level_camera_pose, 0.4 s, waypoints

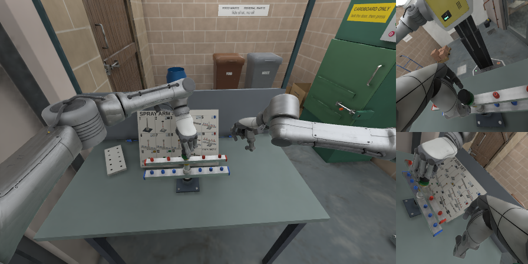R 173 434 494, -1 100 1, -52 -1 85, 29, tips 15 19 122, 17 81 123, 7 47 80, -11 43 71. L -52 463 488, 0 100 0, -42 0 91, 29, tips 13 -19 134, 17 -82 135, 7 -47 80, -11 -44 71. Base. Head -4 37. Camera 677, 0 60 80, 100 0 0
R543608373499600501448499585029t500500500i500500500m500500500r500500500 L487616372500600500458500591029t500500500i500500500m500500500r500500500 B500500500 E500500

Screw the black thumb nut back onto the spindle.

Ri500499500 L487616372499600500405499532029t501500500r500500499
